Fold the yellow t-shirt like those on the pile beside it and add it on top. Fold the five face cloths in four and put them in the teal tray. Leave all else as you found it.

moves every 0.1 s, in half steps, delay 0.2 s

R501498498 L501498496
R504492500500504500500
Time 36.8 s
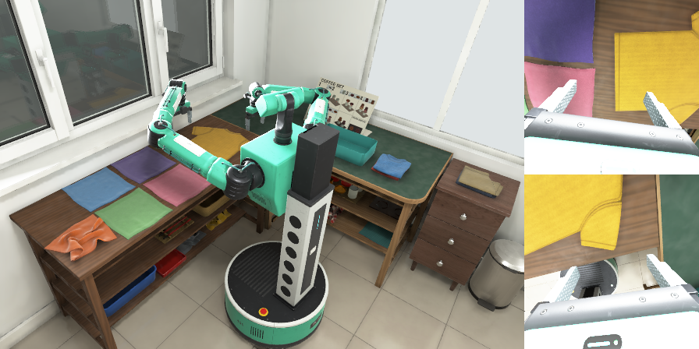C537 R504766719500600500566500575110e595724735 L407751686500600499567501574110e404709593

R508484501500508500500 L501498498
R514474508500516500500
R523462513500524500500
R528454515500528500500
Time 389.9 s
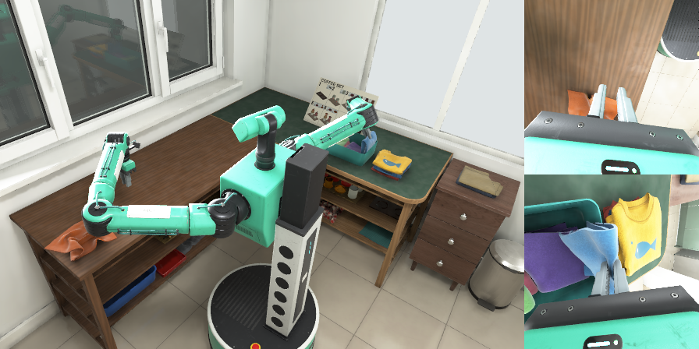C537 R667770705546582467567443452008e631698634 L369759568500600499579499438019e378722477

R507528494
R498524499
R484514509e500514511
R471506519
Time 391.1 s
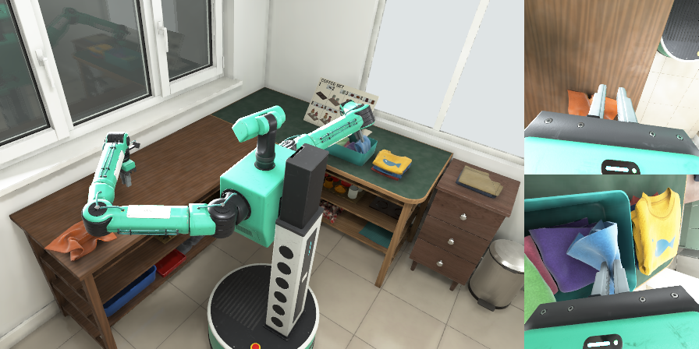C537 R657779712546582467567443452008e628703643 L369759568500600499579499438019e378722477

R483506511e497514514
R489504506
hold
hold
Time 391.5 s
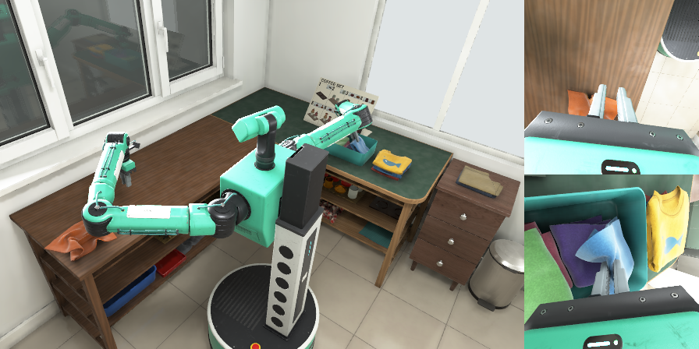C537 R652781715546582466567443452008e627705646 L369758568500600499579499438019e378722477

hold
hold
R495498502
R490500505
R484502509
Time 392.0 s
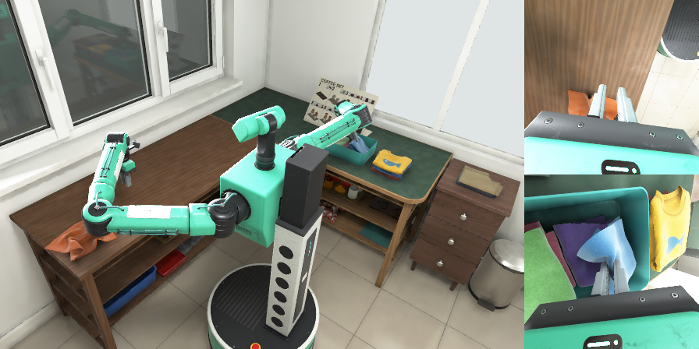C537 R651782716546582467567443452008e627705646 L369758568500600499579499438019e378722477

R480502514
R477504515
R477506515500502500500
R478508513
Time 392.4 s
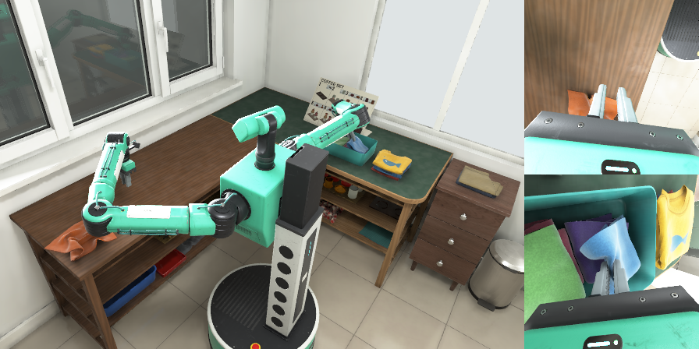C537 R646783720546582467567443452008e625706649 L369759568500600499579499438019e378722477

R480510512
R486508509
R491504505
R496502500
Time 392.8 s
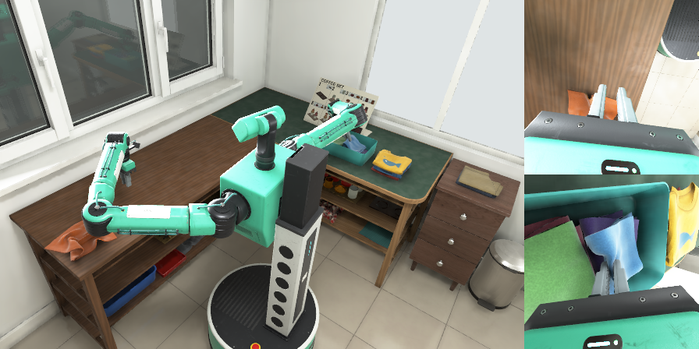C537 R643785722546582466566443452008e623708653 L369759568500600499579499438019e378722477

hold
R501498498
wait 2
R501504496
R501512496
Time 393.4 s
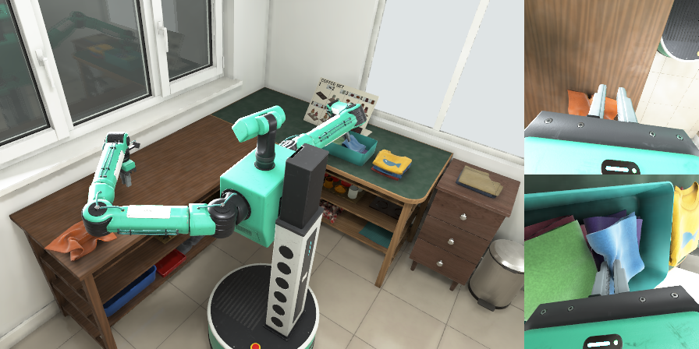C537 R642786723546582466566443452008e623708653 L369759568500600499579499438019e378722476

R501516498
R501516498
R501514496501498498500e500510504
R503512497e500510504
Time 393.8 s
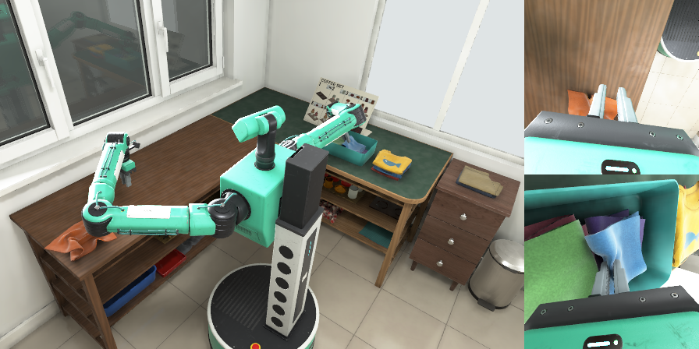C537 R642789723546582466566443452008e623709654 L369759568500600499579499438019e378722476

R503506497e500508504
Re499502504
hold
R499498497
